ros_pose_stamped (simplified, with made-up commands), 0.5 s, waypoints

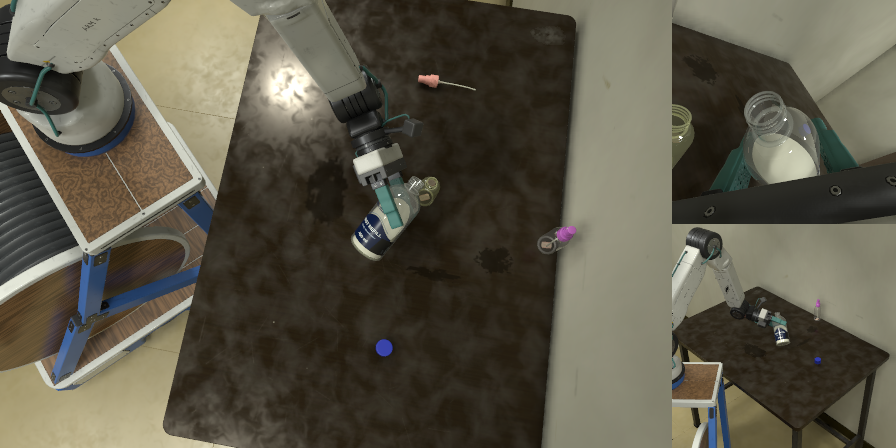R 592 -520 107, -19 -93 -30, -58 -14 80, 59. Camera 358 -667 1049, 14 20 -97, 83 -56 0
pose: {position: {x: 0.5916, y: -0.5205, z: 0.1072}, orientation: {x: 0.747, y: -0.304, z: 0.110, w: 0.581}}
gripper: {position: 0.0592}

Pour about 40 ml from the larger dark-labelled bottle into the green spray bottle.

pose: {position: {x: 0.6080, y: -0.5297, z: 0.0974}, orientation: {x: 0.735, y: -0.220, z: 0.017, w: 0.641}}
gripper: {position: 0.0547}
